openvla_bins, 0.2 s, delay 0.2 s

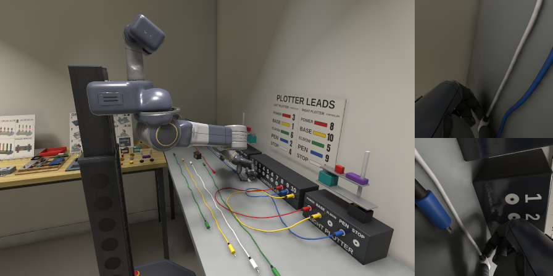R 206 216 1030, 17 90 -41, 98 -10 19, 2, tips 17 35 106, 18 59 108, 6 44 74, -10 40 66, -22 39 60. L -19 24 1728, -17 56 81, -95 12 -28, 1, tips 17 -34 106, 18 -58 108, 6 -43 74, -10 -40 66, -21 -39 60. Base. Camera 486, -1 -96 -27

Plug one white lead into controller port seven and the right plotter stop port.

128 128 128 128 128 128 0 129 140 122 130 117 121 128 128 125 128 128 126 128 128 126 128 128 128 128 128 128 0 130 117 122 130 137 121 128 128 126 128 128 126 128 128 126 128 128 128
